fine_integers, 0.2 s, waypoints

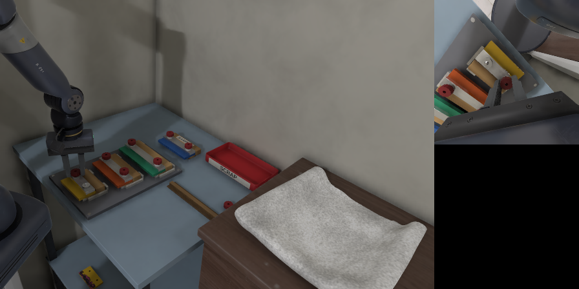R 296 -90 56, 1 0 -100, -49 87 0, 25. Camera -380 -543 652, 84 9 -53, 17 -98 10
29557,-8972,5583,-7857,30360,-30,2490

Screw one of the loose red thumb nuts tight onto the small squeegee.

29465,-8976,5655,-7864,30413,82,4034
